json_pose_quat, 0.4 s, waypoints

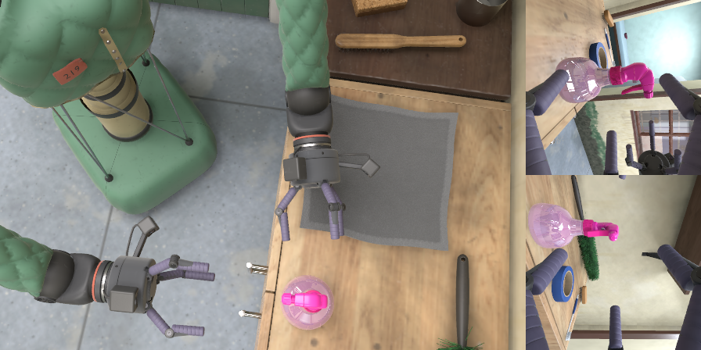R 715 -61 161, 67 74 1, -42 37 83, 102. L 751 132 122, 84 -52 -17, 28 13 95, 102. Camera 777 -17 922, -21 17 -96, 60 80 1
{"right": {"position": [0.715, -0.061, 0.161], "rotation": [0.439, 0.050, 0.702, 0.558], "gripper": 0.102}, "left": {"position": [0.751, 0.132, 0.122], "rotation": [0.599, 0.615, 0.456, 0.235], "gripper": 0.102}}

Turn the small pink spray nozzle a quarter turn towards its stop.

{"right": {"position": [0.711, -0.066, 0.161], "rotation": [0.439, 0.049, 0.702, 0.559]}, "left": {"position": [0.743, 0.138, 0.125], "rotation": [0.600, 0.616, 0.454, 0.234]}}
